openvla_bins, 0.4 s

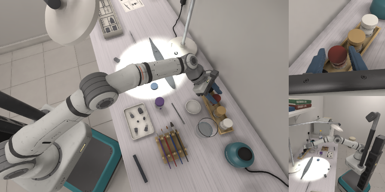R 334 3 697, 71 62 33, -54 78 -31, 47. Camera 718, -6 -42 -91

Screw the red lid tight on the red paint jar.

129 128 128 125 106 81 110
